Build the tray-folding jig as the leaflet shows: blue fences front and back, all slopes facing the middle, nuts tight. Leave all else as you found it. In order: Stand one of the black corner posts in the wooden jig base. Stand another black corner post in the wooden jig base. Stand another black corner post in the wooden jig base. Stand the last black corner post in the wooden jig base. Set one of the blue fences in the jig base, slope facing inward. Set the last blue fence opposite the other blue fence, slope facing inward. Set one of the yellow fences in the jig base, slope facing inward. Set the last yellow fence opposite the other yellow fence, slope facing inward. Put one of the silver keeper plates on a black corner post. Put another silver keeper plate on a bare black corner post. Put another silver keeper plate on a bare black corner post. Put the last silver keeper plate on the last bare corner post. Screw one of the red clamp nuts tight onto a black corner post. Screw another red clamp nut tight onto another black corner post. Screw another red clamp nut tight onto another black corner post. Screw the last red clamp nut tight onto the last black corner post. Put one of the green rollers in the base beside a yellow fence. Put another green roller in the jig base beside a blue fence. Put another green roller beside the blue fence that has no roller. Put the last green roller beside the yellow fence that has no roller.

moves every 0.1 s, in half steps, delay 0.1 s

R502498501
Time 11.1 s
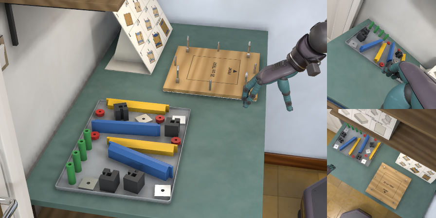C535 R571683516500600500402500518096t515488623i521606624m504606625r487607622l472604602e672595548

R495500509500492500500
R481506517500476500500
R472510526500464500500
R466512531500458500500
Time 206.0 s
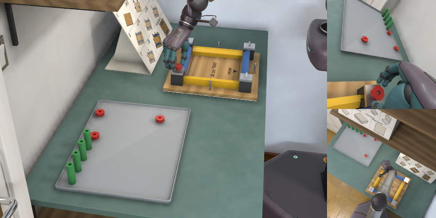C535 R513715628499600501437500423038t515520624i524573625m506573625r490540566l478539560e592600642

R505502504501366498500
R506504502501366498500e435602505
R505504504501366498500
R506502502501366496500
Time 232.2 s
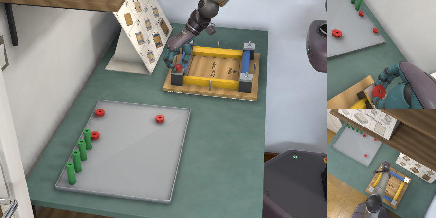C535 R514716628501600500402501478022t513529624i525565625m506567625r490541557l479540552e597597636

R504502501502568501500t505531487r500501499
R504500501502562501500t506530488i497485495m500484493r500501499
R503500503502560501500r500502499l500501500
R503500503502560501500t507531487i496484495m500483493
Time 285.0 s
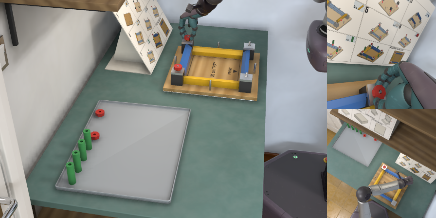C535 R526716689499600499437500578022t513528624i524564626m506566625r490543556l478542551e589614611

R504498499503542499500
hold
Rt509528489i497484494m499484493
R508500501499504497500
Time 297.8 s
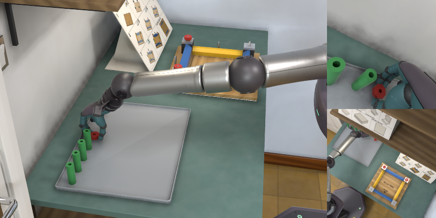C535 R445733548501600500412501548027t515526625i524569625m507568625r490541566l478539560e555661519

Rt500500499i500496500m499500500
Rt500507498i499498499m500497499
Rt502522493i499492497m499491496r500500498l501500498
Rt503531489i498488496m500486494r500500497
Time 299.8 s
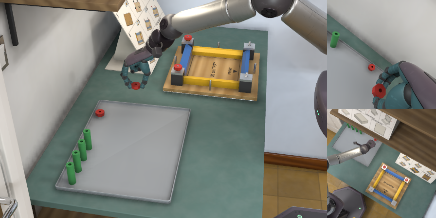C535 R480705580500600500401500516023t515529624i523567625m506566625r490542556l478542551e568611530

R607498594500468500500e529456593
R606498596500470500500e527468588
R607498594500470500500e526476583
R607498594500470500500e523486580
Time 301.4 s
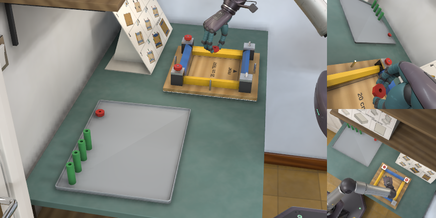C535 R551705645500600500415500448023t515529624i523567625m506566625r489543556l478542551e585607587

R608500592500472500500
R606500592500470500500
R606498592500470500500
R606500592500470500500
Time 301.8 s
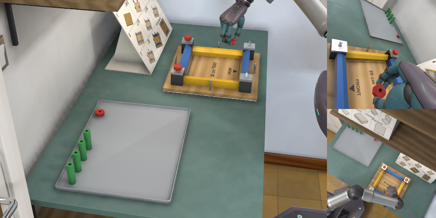C535 R568705661500600500425500434023t515529624i523567625m506566625r489543556l478542551e591615601

R601504588501472498500
R583518571501478498500e549574568
R561530551500484500500e536566549
R533526526500490500500
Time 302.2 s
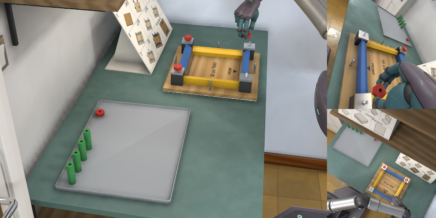C535 R584707675500600500435500424023t515529624i523567625m506566625r489543556l478542551e601626615

R516514510
hold
Rt501522493r500501500
hold
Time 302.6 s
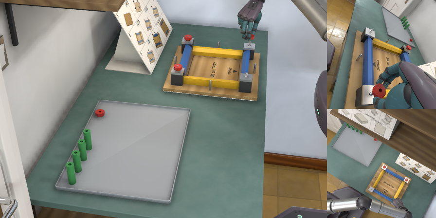C535 R587709678500600500438500421023t515529624i523567625m506566625r489543556l478542551e603632618

hold
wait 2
R499498496
hold
R499498496t501521493m500490496
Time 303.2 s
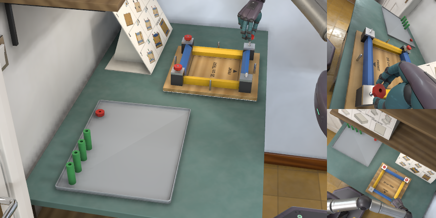C535 R587710678500600500438500422023t514529624i523567625m506566625r490543556l478542551e603632618

hold
hold
R503502497
R503508499
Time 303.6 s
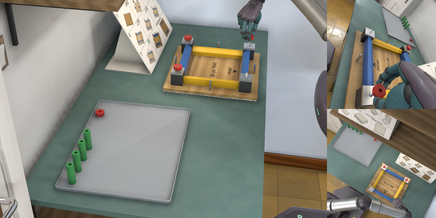C535 R587710677500600500438500422023t514529624i523567625m506566625r490543556l478542551e603631618

R503516499
R503522499
R503526497
R503526497
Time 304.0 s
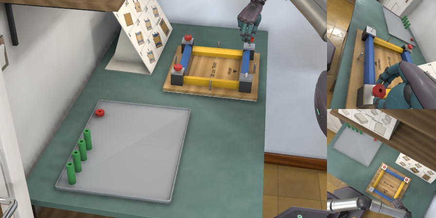C535 R587713677500600500438500422023t514529624i523567625m506566625r490543556l478542551e603633619

R501518498
R501508498
hold
hold
R501502496500526500500
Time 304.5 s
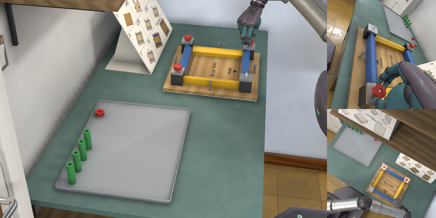C535 R587715677500600500438500422023t514529624i523567625m506566625r490543556l478542551e603634619

R501502496502554501500
R501500496502588501500t503521493e491438471
R501500496500610500500
R501500496500624500500
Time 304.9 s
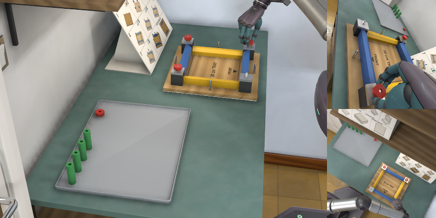C535 R587715677500600500421500439023t514528624i523567625m506566625r490543556l478542551e603629617

R502500494499630502500t503523493e475420438
R502500494500632500500
R502500494500632500500
R502500494500634500500e456440419
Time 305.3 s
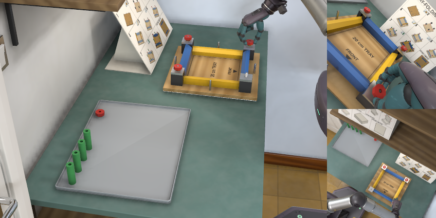C535 R587715677500600500400500507023t514528624i523566625m506566624r490543556l478542551e599616608

R502500494500634500500
R500502494500634500500
R500502494501630498500
R500502494501612498500
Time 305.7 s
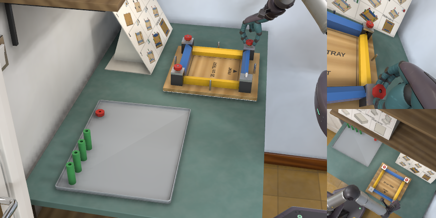C535 R587715677500600499434500575023t514528624i523566625m506566624r490543556l478542551e592607594

R500502494503594499500t504521493m500491497e433516437
R499502496502580501500e408550434
R499502496502574501500
R499502496500570500500
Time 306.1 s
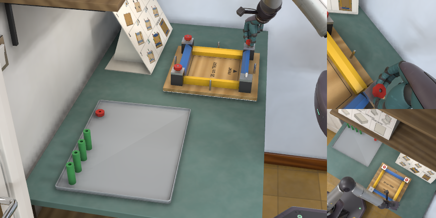C535 R587716676499600499487500599023t514529624i523567625m506567625r490543556l478542551e581608583

R499502497501572498500
R499500497501578498500t504521493i498487496m500489496e397666430
R499500497501586498500
R499500497499600497500
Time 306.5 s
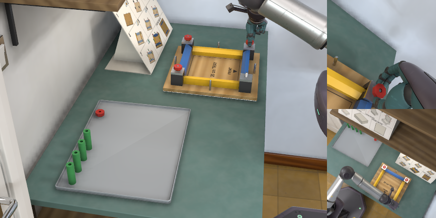C535 R587716676499600500523500597023t514529624i523567625m506566625r490543556l478542551e562628571

R499500497498612499500
R498500499499622497500e497614539
R498502499501630498500
R498502499499632497500e538558604
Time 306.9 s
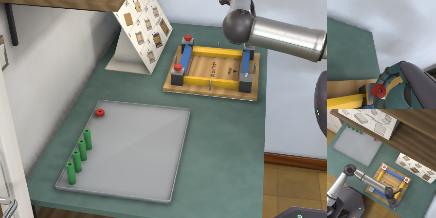C535 R587715677499600500578501562023t515529624i523567625m506566625r490543556l478542551e556652570

R498500499498634499500
R500500500498634499500
R500500500498632499500t503522492
R501500498498602499500e578500610
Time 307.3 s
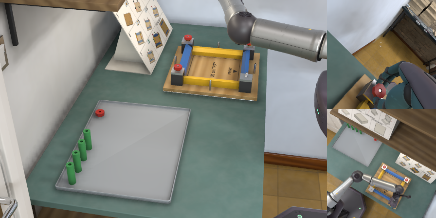C535 R586716677499600501600501500023t515529624i523567625m506566625r490543556l478542551e564659588

R503498499498560499500
hold
hold
R501500496t503523492i499486496
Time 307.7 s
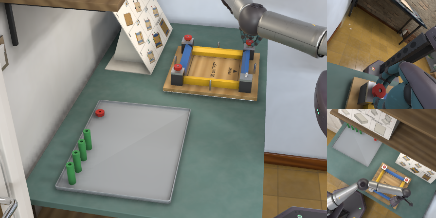C535 R586716677500600500586500449023t515529624i523567625m506566625r490543556l478542551e573659602

hold
R501498496t502515496i499491498m500493498
R503496497t500504499i499498499m500498499
R503494497500492500500t500499500i499502500m500502500e493490489
R503494497500468500500t500497500i499504500m500504500e475480468
R501494496500438500500t500494500i500506500m500506500r500499501l500500501
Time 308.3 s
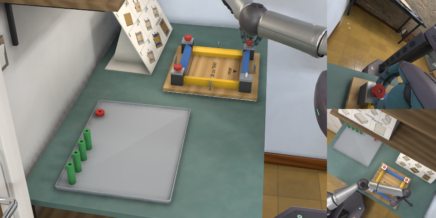C535 R587715677500600500585500448024t515528624i524567625m507566625r490543556l478542551e573658602

R501496496500404500500t500493499i500505500m500506500r500498503l501498503e430490402
R501498496500382500500t500495500i500502500m500503500r501497505l501498505
R501496496503368499500r500498506l501498506
R503494497503362499500e446460375
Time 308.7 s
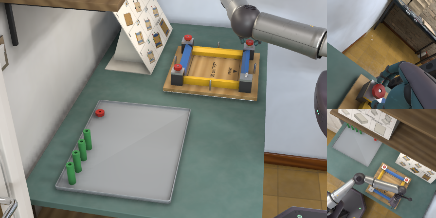C535 R586715677499600499600501492038t515520624i523574625m507573625r490541559l478540553e564655588

R504494495503360499500r500500502l500500503
R506496496503364499500r500500502l500500502
R506496496505374498500r500500502e519372464
R505498498504386499500r500500502
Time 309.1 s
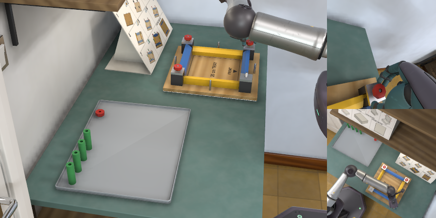C535 R586715677498600499581502559038t515520624i523573625m507573625r490540563l478540558e557644571

R505500498504398499500r500500502
R504500499503408499500l501499501
R503496499503418499500
R502494501503426499500
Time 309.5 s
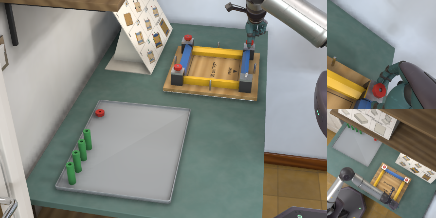C535 R587716676499600499528502596038t515520624i523573625m507573625r490540566l478540559e570617576

R500492500502434501500
R500492500502436501500
R498490499502438501500
R498490499502436501500
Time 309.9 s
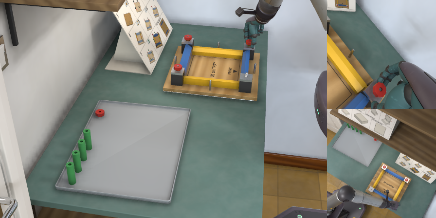C535 R588716676500600499486501599038t515520624i523573625m507573625r490540566l479539560e601598592

R498492499501430503500
R497494501501410503500
R499496502501386503500e631538562
R502498501499370502500
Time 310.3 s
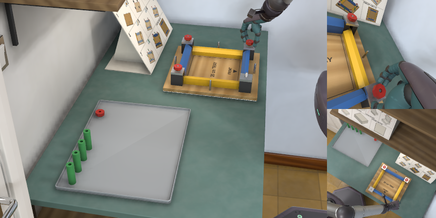C535 R587715676501600500444501583038t515520624i523573625m507573625r490540566l479539560e627596602

R503500499499362504500
R501502496497360501500
R503504497497360501500
R504504495498360499500
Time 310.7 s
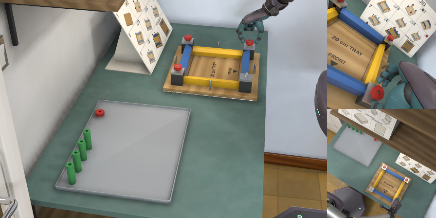C535 R587714677500600501402500520038t515520624i523573625m507573625r490540566l479539560e641606612

R504504495498360499500
R502504494498360499500
R502504494497370497500
R502504494497410497500
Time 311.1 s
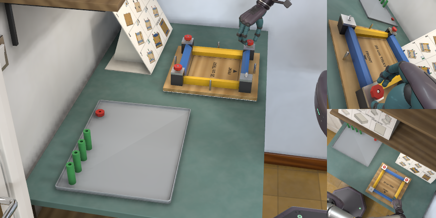C535 R587714678499600502418500442038t515520624i523573625m507573625r490540566l479539560e637623623

hold
hold
hold
R499500496
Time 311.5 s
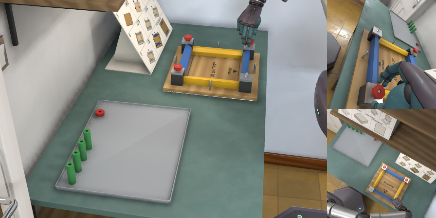C535 R587715677499600501446500416038t515520624i523573625m507573625r490540566l479539560e630632626

hold
hold
R501500498t500507500i501494500m500494500
R501502498t500505499i500499500m500499500
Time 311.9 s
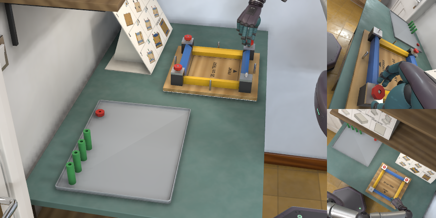C535 R587715677500600500447500415038t515520624i523573625m507573625r490540566l479539560e630632626

R501502498500502500500t501518496i499493499m499493498r500500498l500501498
Rt500503500i500496500m500496500r500501500l500501500
R501500496t500497501i500497501m500497501r500500501
R501500496500506500500t501503500i500499500m500500501r500500501l500500501
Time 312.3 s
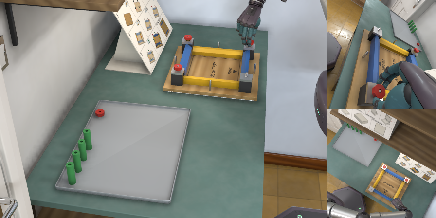C535 R587715677500600500446500416026t515527623i523568625m506567624r490540565l479539559e630633626

R503500497500526500500t502522493i499493497m499493497r500500498l500500498
R503498499500552500500t504536485i498485494m499486493r500500497
R501498496500584500500t505538483i498482494m499484492r500500497l501500497e547430474
R502496494500610500500t506537483i498480493m500483492r500500497l501501498
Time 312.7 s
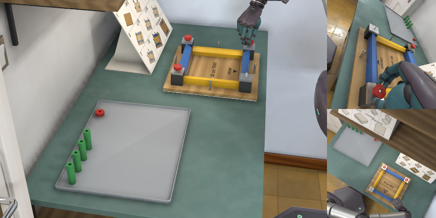C535 R587716677500600500436500423023t514528623i523567624m506566624r490540564l479540558e632630626

R502496494499628502500t506537483m500483493r500500497l501501498
R502496494499634502500t506536484i497481494m500484494r500500497l500500498
R502496494499638502500t506533486i497484495m499486494r500500497l500500498
R500496494500638500500t506529489i498486496m499488495l500500498
